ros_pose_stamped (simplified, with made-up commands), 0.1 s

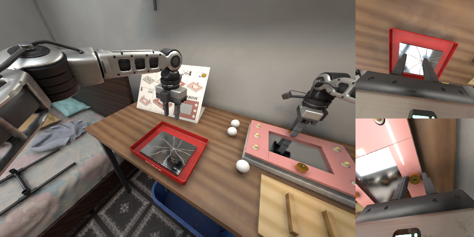R 562 -451 838, 0 0 -100, 86 -51 0, 38. L 533 75 901, -1 0 -100, -47 -89 0, 42. Base. Head 6 36. Camera 127 9 1176, 81 8 -58, 10 -100 0
right_pose: {position: {x: 0.5617, y: -0.4514, z: 0.8377}, orientation: {x: -0.869, y: -0.495, z: -0.001, w: 0.000}}
right_gripper: {position: 0.0381}
left_pose: {position: {x: 0.5334, y: 0.0752, z: 0.9010}, orientation: {x: -0.971, y: 0.240, z: 0.004, w: 0.000}}
left_gripper: {position: 0.0416}
base: {forward: 0.0000, left: 0.0000, turn_left: 0.000}
head: {pan: 0.100, tilt: 0.620}

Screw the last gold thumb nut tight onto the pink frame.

right_pose: {position: {x: 0.5617, y: -0.4514, z: 0.8377}, orientation: {x: -0.871, y: -0.491, z: -0.001, w: 0.000}}
right_gripper: {position: 0.0161}
